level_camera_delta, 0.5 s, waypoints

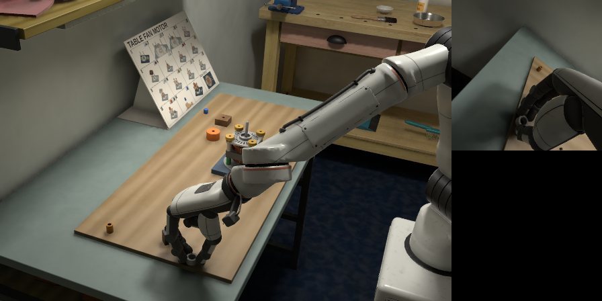R -38 732 821, -1 100 1, -90 -2 44, 15, tips 21 48 176, 34 84 178, 9 85 177, -14 58 89, -30 56 80. Base. Camera 766, 2 50 86, 100 -4 0

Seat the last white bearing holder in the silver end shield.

R501488504500500500485t501508498i499495498m500496499r499502492l500502494 B500500500
